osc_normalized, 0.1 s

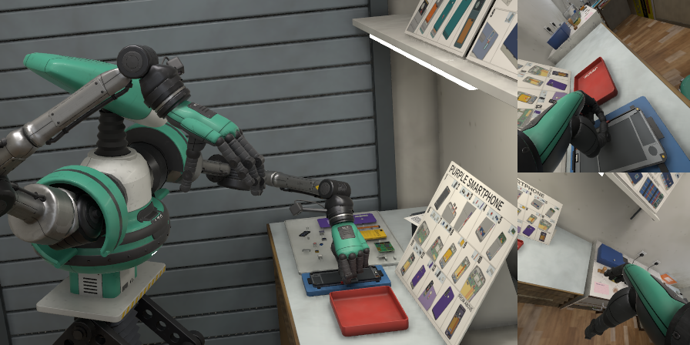R 414 -413 1301, 0 0 -100, 100 0 0, 96, tips 15 -12 123, 21 106 124, 4 106 125, -13 107 122, -28 104 102. L 485 205 867, 0 0 -100, -42 91 -1, 0, tips 18 -39 106, 19 -52 108, 6 -45 63, -10 -42 56, -22 -42 51. Base. Camera 797 -1554 1650, -26 93 -27, 96 25 -9

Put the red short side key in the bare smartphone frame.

[0.000, 0.000, 0.000, 0.000, 0.000, 0.000, -1.00, 0.000, 0.000, 0.000, 0.000, 0.000, 0.000, 0.000, 0.000, 0.000, 0.000, 0.000, 0.000, 0.000, 0.000, 0.000, 0.001, -0.001, -0.008, 0.000, 0.000, 0.000, 1.00, 0.000, 0.000, 0.000, 0.000, 0.000, 0.000, 0.000, 0.000, 0.000, 0.000, 0.000, 0.000, 0.000, 0.000, 0.000, 0.000, 0.000, 0.000]
